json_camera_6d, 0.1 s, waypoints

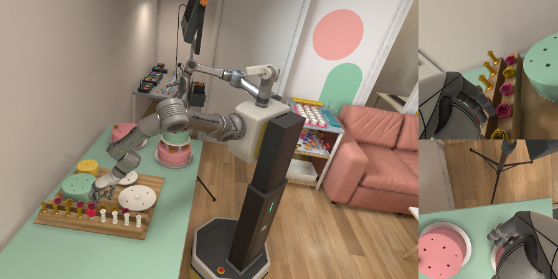R -259 -306 1816, -74 56 -36, 17 68 71, 104, tips 9 -10 133, 25 112 135, 6 113 135, -11 113 131. L -480 265 1242, -18 85 49, 86 -10 51, 38, tips 14 -23 134, 26 -78 136, 7 -78 135, -11 -43 71. Base. Camera 1027, 15 -85 -50
{"right": {"position": [-0.259, -0.306, 1.816], "rotation": [-0.646, -0.467, 0.604, 0.174, 0.681, 0.712], "gripper": 0.104, "thumb": [0.009, -0.010, 0.133], "index": [0.025, 0.112, 0.135], "middle": [0.006, 0.113, 0.135], "ring": [-0.011, 0.113, 0.131]}, "left": {"position": [-0.480, 0.265, 1.242], "rotation": [-0.483, -0.509, 0.712, 0.856, -0.103, 0.507], "gripper": 0.038, "thumb": [0.014, -0.023, 0.134], "index": [0.026, -0.078, 0.136], "middle": [0.007, -0.078, 0.135], "ring": [-0.011, -0.043, 0.071]}, "base": [0.000, 0.000, 0.000]}

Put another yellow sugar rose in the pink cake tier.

{"right": {"position": [-0.259, -0.305, 1.817], "rotation": [-0.646, -0.465, 0.605, 0.179, 0.678, 0.713], "gripper": 0.104, "thumb": [0.009, -0.010, 0.133], "index": [0.025, 0.112, 0.135], "middle": [0.007, 0.113, 0.135], "ring": [-0.011, 0.113, 0.131]}, "left": {"position": [-0.480, 0.273, 1.239], "rotation": [-0.493, -0.500, 0.712, 0.852, -0.110, 0.512], "gripper": 0.037, "thumb": [0.014, -0.023, 0.134], "index": [0.026, -0.077, 0.135], "middle": [0.007, -0.078, 0.135], "ring": [-0.011, -0.043, 0.071]}, "base": [0.000, 0.000, -0.001]}
